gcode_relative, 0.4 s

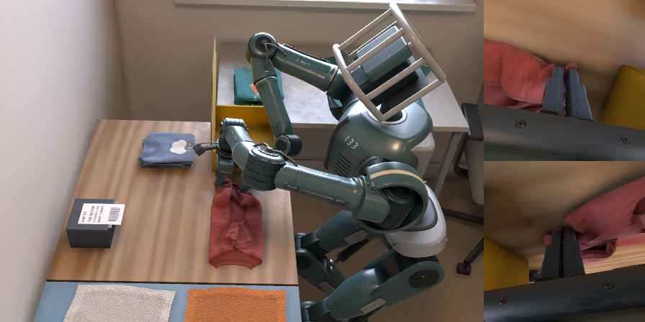R 379 -79 23, 57 -1 -82, 2 100 0, 2. L 455 -86 42, 18 -5 -98, -2 -100 5, 5. Base. Camera 432 1168 1220, -3 -75 -66, -100 1 3

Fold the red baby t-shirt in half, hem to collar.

T1 G91 G1 X-7.2 Y-0.6 Z9.0 A0.0 B1.9 C0.0 S0.0
T2 G91 G1 X0.0 Y0.0 Z0.0 A0.0 B0.0 C0.0 S6.5
